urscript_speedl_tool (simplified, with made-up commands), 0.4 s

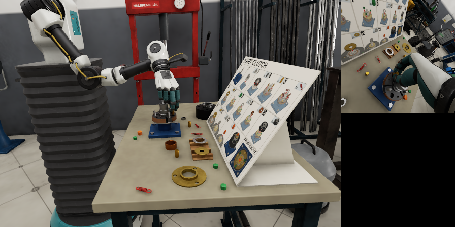R -5 235 751, 0 100 0, 31 0 -95, 3, tips 16 38 124, 23 56 125, 6 57 125, -10 43 56, -22 42 51. Base. Camera 1185, -2 32 95, 100 5 0

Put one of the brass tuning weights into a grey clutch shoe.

speedl(in_tool([0.001, 0.001, 0.013, 0.00, 0.00, 0.00]), a=5)
rq_move(255)
set_thumb([0.000, 0.000, 0.000])
set_index([0.000, 0.000, 0.000])
set_middle([0.000, 0.000, 0.000])
set_ring([0.000, 0.000, 0.000])
set_little([0.000, 0.000, 0.000])
set_base([0.000, 0.000, 0.000])
